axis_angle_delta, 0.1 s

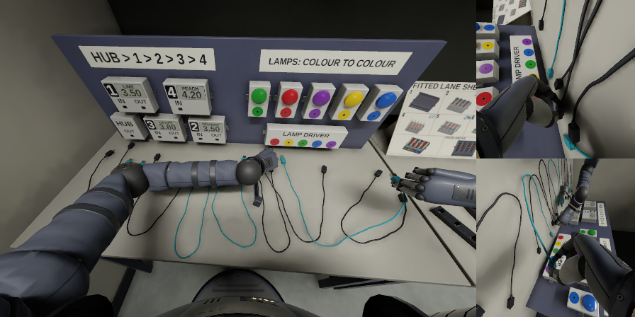R 366 -443 959, 74 -6 -67, 7 100 0, 4, tips 15 34 124, 16 60 125, 6 45 62, -10 42 56, -22 41 51. L 550 -92 837, 72 20 -67, -27 96 0, 4, tips 16 -32 124, 17 -58 126, 6 -45 63, -10 -43 56, -22 -42 51. Base. Head 0 48. Camera 129 -1 1326, 67 0 -74, 0 -100 0

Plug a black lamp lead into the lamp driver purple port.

right position: 0.0 0.0 0.0; rotation: -0.22 0.72 -0.66 0.1; gripper: 0.0; thumb: 0.1 1.5 -0.5; index: 0.2 -1.5 -0.5; middle: 0.0 0.0 0.0; ring: 0.0 0.0 0.0; little: 0.1 0.0 0.0
left position: 0.0 0.0 -0.3; rotation: -0.21 -0.16 -0.96 0.1; gripper: 0.4; thumb: 0.0 0.1 0.0; index: 0.0 -0.1 0.0; ring: 0.0 0.1 0.0; little: 0.0 0.0 0.0
base: 0.0 0.0 0.0
